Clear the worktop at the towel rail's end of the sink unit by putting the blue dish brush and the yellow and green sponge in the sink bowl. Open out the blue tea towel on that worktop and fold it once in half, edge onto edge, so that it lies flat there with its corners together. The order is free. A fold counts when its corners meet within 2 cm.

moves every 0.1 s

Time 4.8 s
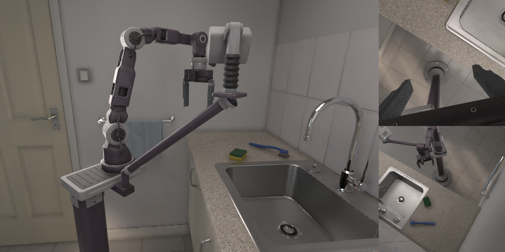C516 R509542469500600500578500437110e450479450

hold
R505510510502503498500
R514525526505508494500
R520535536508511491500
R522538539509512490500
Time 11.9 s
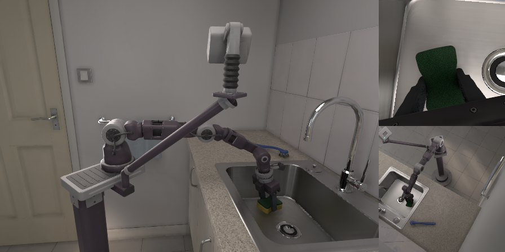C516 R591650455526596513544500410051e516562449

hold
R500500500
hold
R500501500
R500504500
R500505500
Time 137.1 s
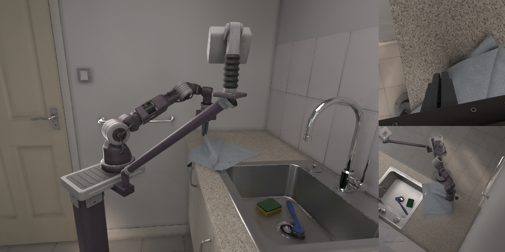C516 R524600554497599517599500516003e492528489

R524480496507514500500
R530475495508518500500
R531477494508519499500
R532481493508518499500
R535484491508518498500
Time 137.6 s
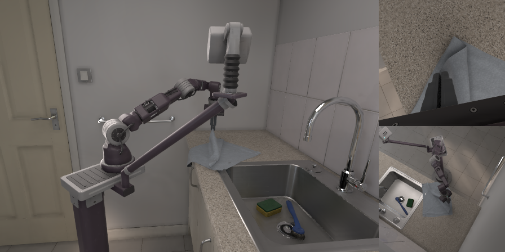C516 R538589551504596529599500488003e495524483

R536487491509518497500
R538490489509518496500e508496482
R539494488509517496500
R539497487508517496500
R538501486508517496500
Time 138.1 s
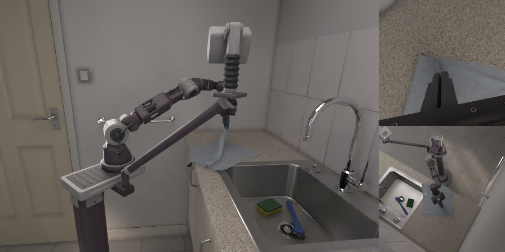C516 R557585546519590540591499458003e499523476

R537505486508517496500
R535512485506516496500
R534517483505516496500
R532522483505516495500
R530524483504516495500
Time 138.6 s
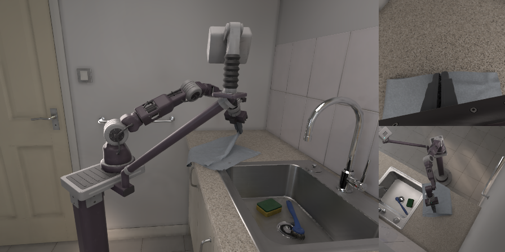C516 R576591538537583542575500434003e502525472

R525525485502512497500
R520524488501508499500
R516523490500506499500
R514522491500505499500
R508514495
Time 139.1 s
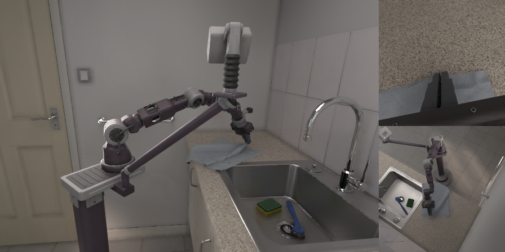C516 R586603532545581538564500423003e505533474

R503506498
R500501500
hold
hold
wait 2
R504506496499501501500
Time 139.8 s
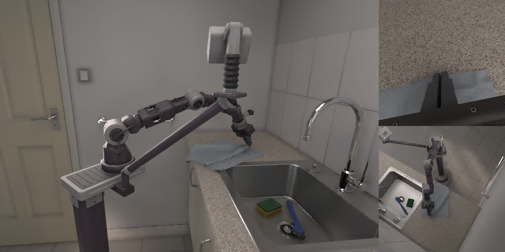C516 R587605532545581537564500423003e505534474

R509512493499502501500
R511516491499503501500
R511515490500503501526
R510509489500502500500
R510504488500501500540
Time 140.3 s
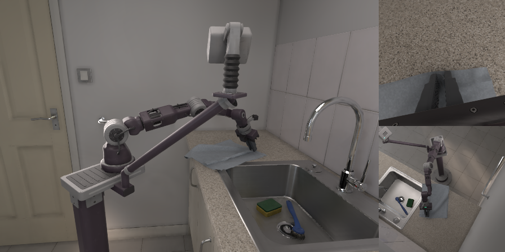C516 R592611527546582535561500421023e508542474

R510501487499500500540
R509501487499500500522
R508501487
R508501486
R507501484
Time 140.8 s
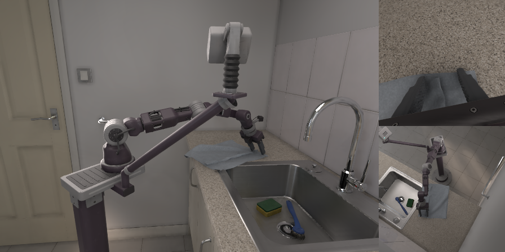C516 R597611520545582535561500421056e510546471

R507501484
R506501484
R506501483
R504501483
R504501482
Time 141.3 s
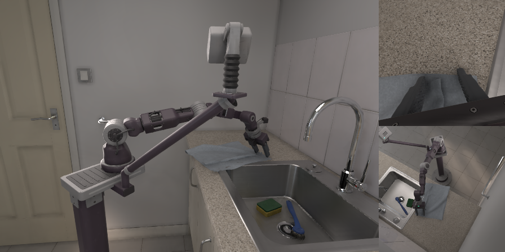C516 R600611512545582535561500421056e511546466

R504501481
R503499482
R502489485
R502478488
R501468492500500500500
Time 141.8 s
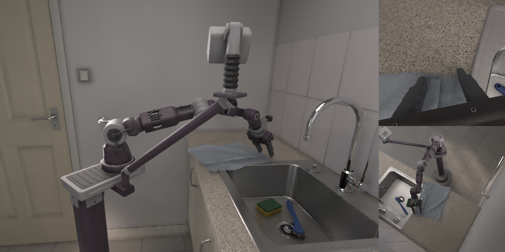C516 R601605504545582535561500421056e512542460

R500466493
R499477496
hold
R500499500
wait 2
R489497501496494503500
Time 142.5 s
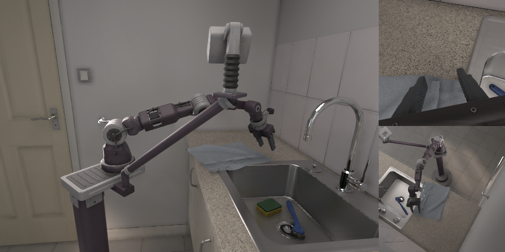C516 R601598503545582535561500421056e511537459

R477495501492489506500
R471494501490486508500
R469495501489486508500
R469495501489486508500
R469495502489485509500
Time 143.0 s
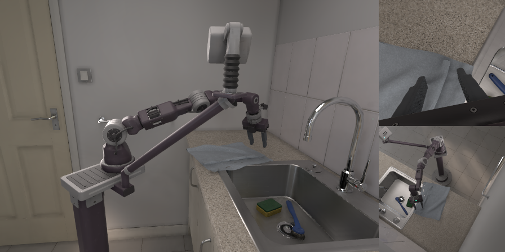C516 R588595503529592528577496436056e510534462

R470494501489485509500
R468495501489485509500
R468496499489486509500e496505515
R467498498489486509500e498501507
R467499496489486508500e500489490
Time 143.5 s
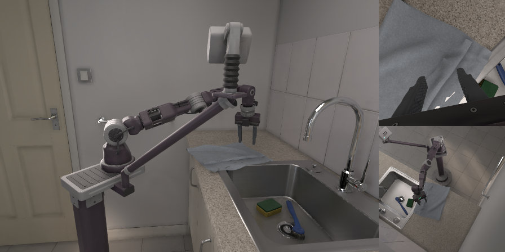C516 R573592503510598516591497458056e507537471

R466500495488485507493
R466503492487485504500
R466505491487486502488
R465507488487486501500
R465508488487486501484
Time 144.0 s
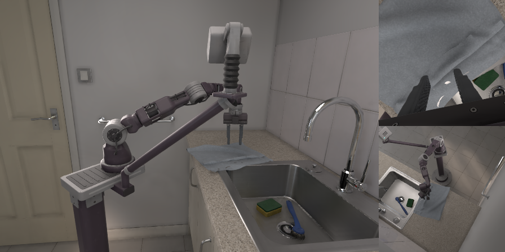C516 R556593499504600494599495483044e506524461

R465509487487486502500
R465510487487486502495e493486496
R465510487487485501500e493487498
R465509488487485501495e492488502
R466508489487486501500e492489506
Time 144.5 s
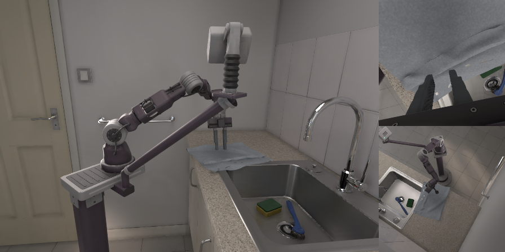C516 R539598492508596473599495510029e501515458

R466509489486486501495e492491508
R467509488486486501500
R468508490488487501500
R480505494492491501500
R492502498
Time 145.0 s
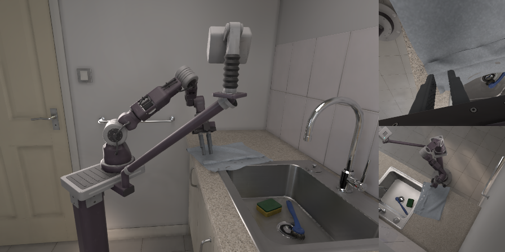C516 R523602486516588456594499533024e497511462

hold
hold
hold
hold
R499501500502507499500
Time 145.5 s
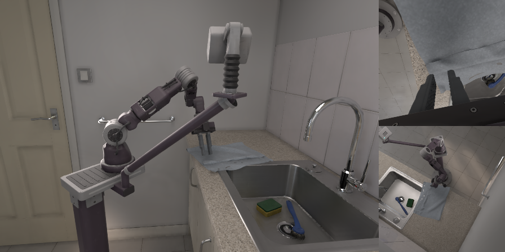C516 R523602486516588456595500533024e497512463

R499502500505514498500
R499502500506518497500
R499502500506518497500
R499503501505518497500
R499503501505518497500e502500494
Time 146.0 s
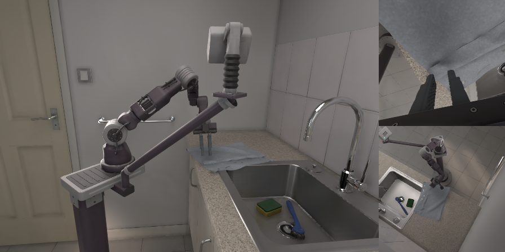C516 R522604486507592461600493502024e497511461

R498502501505518497500
R498502500506518497500
R499502500506518497500
R500502501506517497500
R500502501505517497500
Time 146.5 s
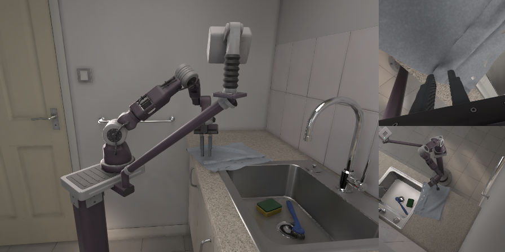C516 R522605486501595469595489470024e497510458

R499503501505518497500
R499503501506518497500
R499502501506517497500e499496490
R499502501506517497500
R500502501505517497500
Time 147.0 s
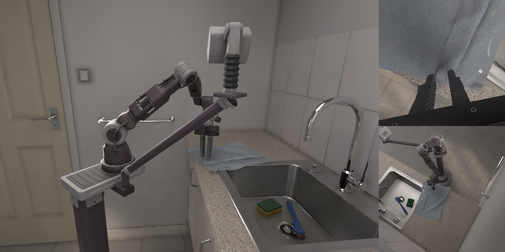C516 R521606487498598479580489441024e496507454

R500502501505518497500
R500502501506518497500
R500502501506518497500
R500502501506517497500
R500502501506517497500
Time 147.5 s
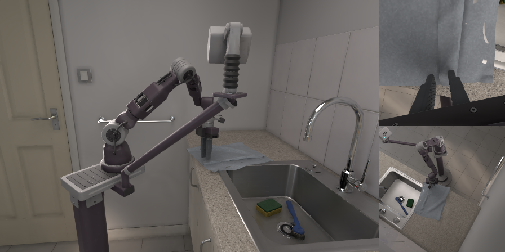C516 R521607487498599490557493418024e494504452

R500502500505517497500
R500502501505518497500e496494494
R500501501505517497500e496495495
R500501501504510498500e497496497
R500501500
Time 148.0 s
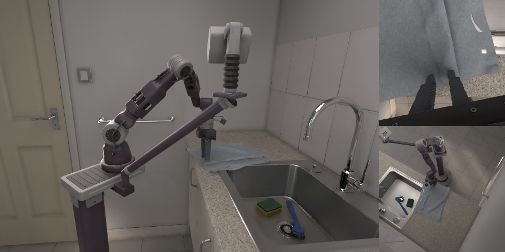C516 R521608488501600498535498406024e492501450

hold
R500500500500500500500
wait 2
R500506500
R500512500
R500513500
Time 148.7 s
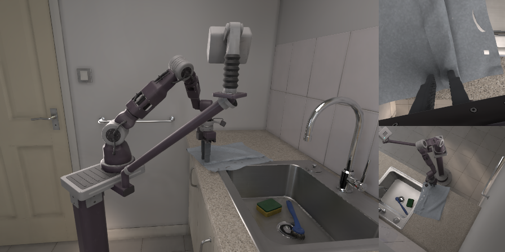C516 R521611488501600498535498406024e492502450

R500509500
R500504500
hold
R500501500
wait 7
R500500500500500500490
R500500500500500500490
R500501500500500500490
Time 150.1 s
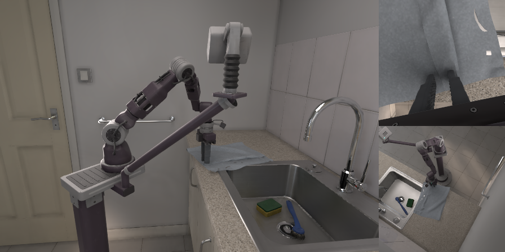C516 R521612488501600498535498406023e493503451

R500501500500500500490
R500501500500500500493
R500500500500500500494
R500501500500500500495
hold
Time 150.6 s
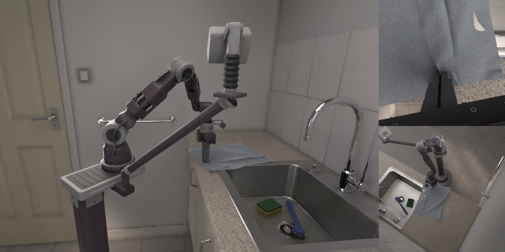C516 R521612488501600498535498406002e493503451

hold
R500500500
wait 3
R504486495501500501500
R509471490
R511464487
R511465486501500500500
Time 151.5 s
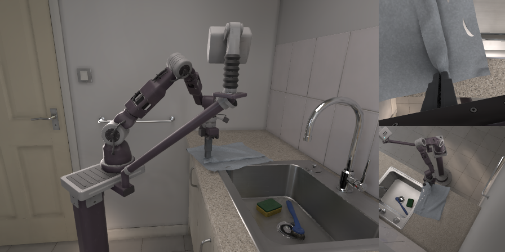C516 R524603484500600499535499406002e490500446

R511468483
R511472480e487489493
R510481479e489491499
R508491480e493494501
R505505484e498499502
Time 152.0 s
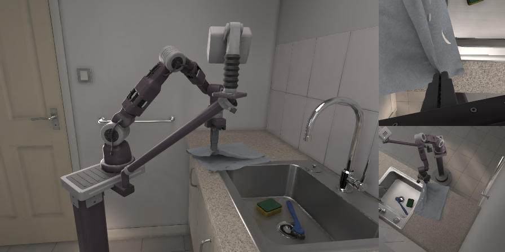C516 R530591475500600500535500406002e485495442

R502517487e504503502
R500525489
R499527490500500500500
R499527491
R499525491
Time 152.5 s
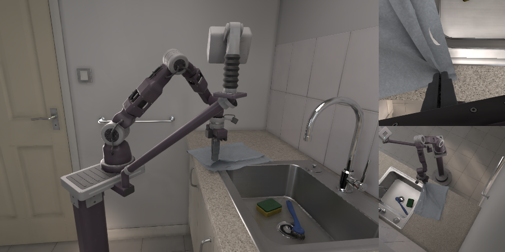C516 R530603469500600500535500406002e488498442

R500516494
hold
hold
hold
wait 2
R499501495
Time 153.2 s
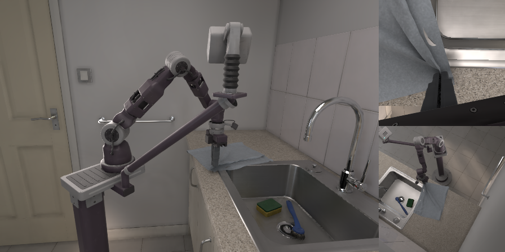C516 R530607468500600500535500406002e490499442

R498503491
R498507492e500500501
R498509496500500500520e502502506
R499507499e502502506
hold
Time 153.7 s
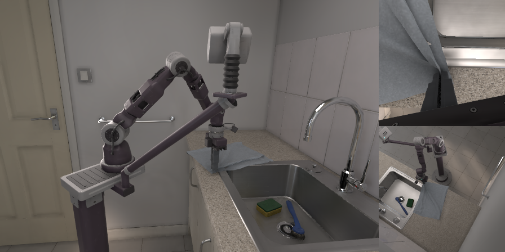C516 R529610465500600500535500406002e490499443

hold
hold
hold
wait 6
R503489496
R506478492
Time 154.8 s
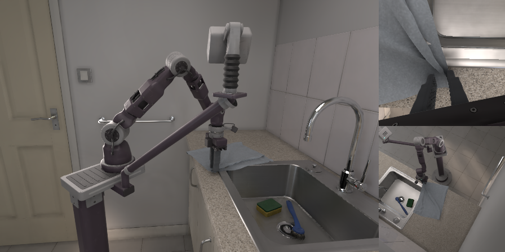C516 R530609464500600500535500406022e490499443

R511470496e490491499
R516470504500500499500
R525481517502500496500
R534493526503500492500
R540502533503500490500
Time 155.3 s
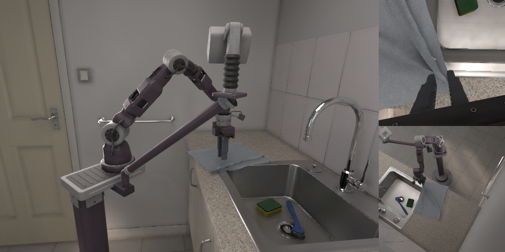C516 R540598469506600502535500406022e488498444

R543505535503500489500
R544506536504500489500
R544506537504500488500
R544506536504500488500
R545505537504500488500
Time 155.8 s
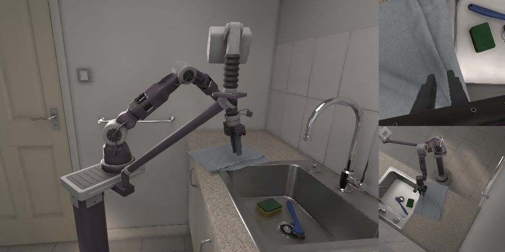C516 R561600488523597508535500406022e496508455

R545505537504500488500e516527520
R544505537504500488503
R544506537504500488500
R544506537504500488500
R545505537504500488500
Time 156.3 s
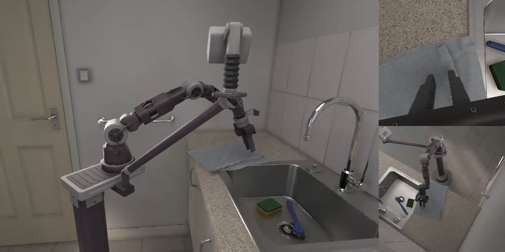C516 R583603507541590515535500406025e503524467

R542504534504500489500
R527503522503500492500
hold
hold
hold
